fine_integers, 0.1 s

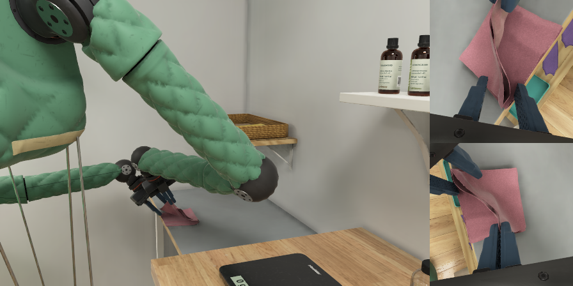R 615 47 892, 54 -8 -84, 72 -48 50, 2. L 646 125 834, 45 -51 -73, -80 14 -58, 37. Base. Camera -360 -895 1360, 78 60 -18, 61 -80 0
61459,4705,89176,23581,13509,6340,212,64609,12537,83390,-16819,23216,-11220,3683,0,0,0

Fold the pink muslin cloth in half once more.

61468,4710,89166,23583,13512,6335,0,64504,12584,83343,-16816,23219,-11217,2683,-6,-9,0
